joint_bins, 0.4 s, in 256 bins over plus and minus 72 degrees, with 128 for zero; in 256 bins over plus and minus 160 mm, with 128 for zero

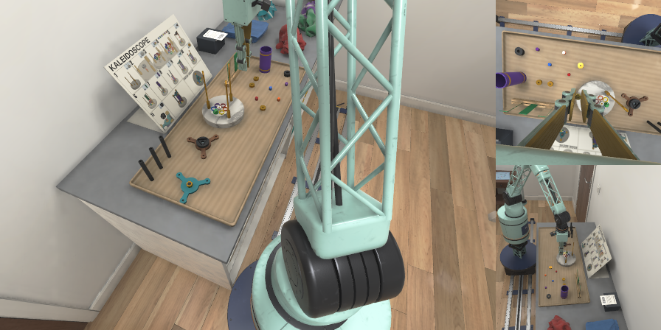R joints 25 32 104 -1 43 126, 703 -325 212, 1 -2 -100, -50 87 -2, 14. Torso joints 80. Base. Camera 37 166 718, 46 -35 -82, -61 -79 0

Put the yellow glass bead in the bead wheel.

117 118 137 128 128 158 15 128 128 128 128
